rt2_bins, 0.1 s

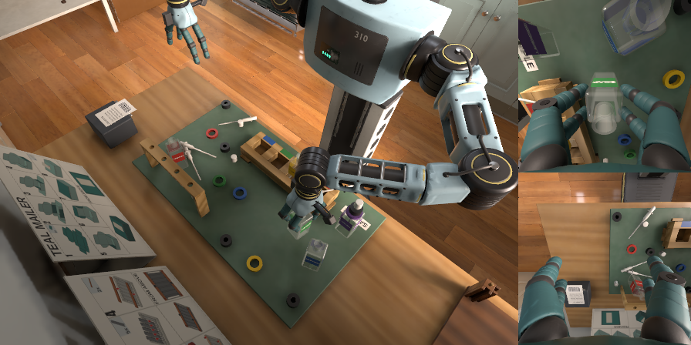R 343 -395 1075, 0 0 -100, 0 100 0, 112, tips 19 -66 131, 19 66 131, -19 66 131, -19 -66 131. L 446 170 899, 0 0 -100, 99 -15 0, 40, tips 19 28 130, 19 -29 131, -19 -28 131, -19 28 131. Base. Camera 793 360 1659, -40 -40 -83, -71 70 1

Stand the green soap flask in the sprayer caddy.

0 128 128 128 128 128 128 0 128 128 128 128 128 128 128 128 128 128 128 128 139 123 135 128 128 130 197 128 128 128 128 128 128 128 128 128 128 128 128 128 128 128
